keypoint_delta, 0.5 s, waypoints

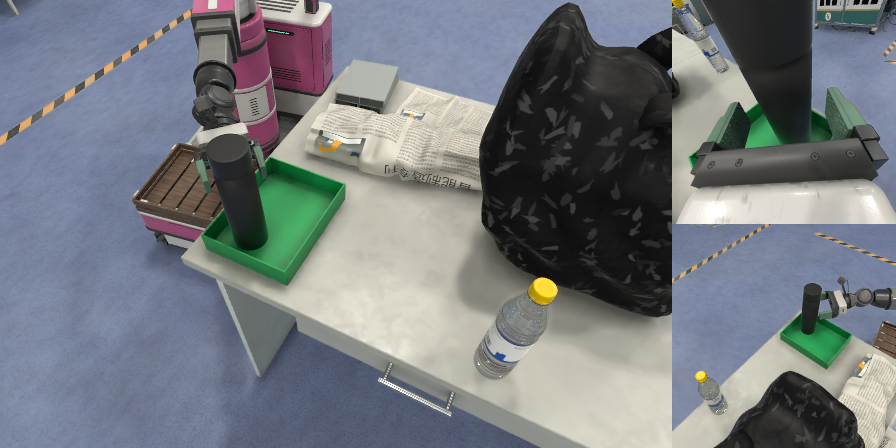R -193 571 571, 34 14 -93, -94 0 -34, 94. Camera 720, -1 78 62, 100 1 0

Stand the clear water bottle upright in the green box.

R570500560504500502495500498
